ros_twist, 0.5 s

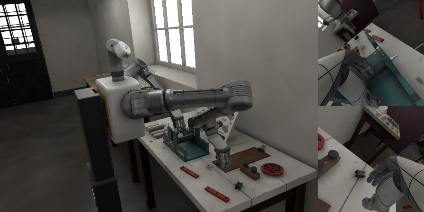R 452 -278 102, -2 0 -100, 2 -100 0, 38, tips 14 24 134, 25 78 136, 7 77 136, -11 78 132. L 442 208 116, 0 0 -100, 2 100 0, 55, tips 13 -15 134, 25 -87 135, 7 -87 135, -11 -87 131. Base. Camera -208 -1206 794, 34 89 -31, 92 -39 -11

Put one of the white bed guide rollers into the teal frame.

right_twist: {linear: {x: 0.000, y: 0.002, z: 0.001}, angular: {x: 0.00, y: 0.00, z: 0.00}}
right_gripper: {position: 0.038}
right_thumb: {thumb_x: 0.000, thumb_y: 0.000, thumb_z: 0.000}
right_index: {index_x: 0.000, index_y: 0.000, index_z: 0.000}
right_middle: {middle_x: 0.000, middle_y: 0.000, middle_z: 0.000}
right_ring: {ring_x: 0.000, ring_y: 0.000, ring_z: 0.000}
left_twist: {linear: {x: -0.032, y: 0.280, z: -0.046}, angular: {x: -0.01, y: -0.01, z: 0.02}}
left_gripper: {position: 0.054}
left_thumb: {thumb_x: 0.000, thumb_y: 0.000, thumb_z: 0.000}
left_index: {index_x: -0.001, index_y: 0.003, index_z: 0.001}
left_middle: {middle_x: 0.000, middle_y: 0.000, middle_z: 0.000}
left_ring: {ring_x: 0.000, ring_y: 0.000, ring_z: 0.000}
cmd_vel: {linear: {x: 0.000, y: 0.000}, angular: {z: 0.000}}
